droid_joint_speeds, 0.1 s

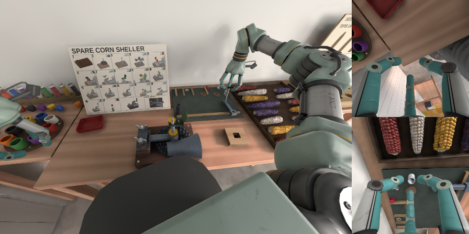R joints 107 60 -104 67 -121 116 15, 521 -523 61, 0 0 -100, -67 75 0, 34, tips 0 -25 147, 22 13 147, -21 12 146. L joints 123 55 -100 118 -106 118 -83, 395 266 149, 1 1 -100, -27 -96 -1, 45, tips 0 30 146, 27 -15 147, -26 -16 146. Torso joints 195. Base. Head -22 47. Camera 99 -31 430, 63 -25 -73, -37 -93 0

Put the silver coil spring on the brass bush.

[-0.11, 0.06, 0.06, 0.17, 0.02, -0.11, 0.18, 0.76, 0.000, 0.000, 0.000, 0.000, 0.000, 0.000, 0.000, 0.000, 0.000, 0.00, 0.00, 0.00, 0.00, 0.00, 0.00, 0.00, 0.68, 0.000, 0.000, 0.000, 0.000, 0.000, 0.000, 0.000, 0.000, 0.000, 0.000, 0.000, 0.000, 0.00, 0.00, 0.00]
